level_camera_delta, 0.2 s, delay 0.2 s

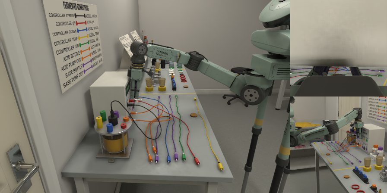R -70 382 990, -13 99 1, 6 0 100, 24. Base. Camera 528, -1 37 93, 100 4 0

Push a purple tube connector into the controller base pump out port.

R565480535499526498500 B500500500
